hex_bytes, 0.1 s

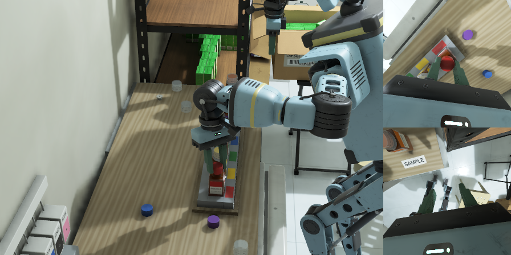R 281 922 1918, 1 100 0, 11 0 99, 56. L 60 969 1273, 9 98 -17, -88 0 -47, 31. Base. Camera 1102, 0 55 83, 100 1 0

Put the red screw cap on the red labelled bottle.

8008008008008008007D58017FA8007887F6A8FC61800800800
